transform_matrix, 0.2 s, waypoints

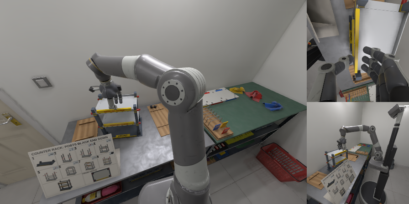R 582 263 379, 17 -2 -98, 98 -13 17, 23, tips 0 -24 176, 30 23 178, 0 22 178, -30 22 178. Base. Camera 24 138 821, 75 -17 -64, -22 -97 0
matrix: 0.127 0.977 0.173 0.582 0.992 -0.126 -0.020 0.263 0.002 0.174 -0.985 0.379; gripper: 0.023; thumb: 0.000 -0.024 0.176; index: 0.030 0.023 0.178; middle: 0.000 0.022 0.178; ring: -0.030 0.022 0.178
base: 0.000 0.000 0.000

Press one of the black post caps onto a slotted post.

matrix: 0.127 0.977 0.174 0.583 0.992 -0.126 -0.020 0.263 0.003 0.175 -0.985 0.404; gripper: 0.024; thumb: 0.000 -0.025 0.175
